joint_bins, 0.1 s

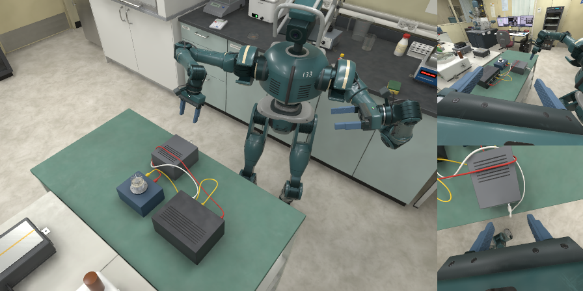R joints 90 98 -75 134 -94 95 56, 321 -408 192, 24 -15 -96, -37 -93 5, 70. L joints 66 44 -18 95 -59 82 -45, 463 171 439, 12 -96 -23, -96 -6 -27, 110. Torso joints 390. Base. Camera 1301 16 1085, -67 -19 -71, -28 96 1

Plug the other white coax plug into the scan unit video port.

128 128 129 127 129 129 127 163 128 128 128 128 128 128 128 255 128 128 128 128
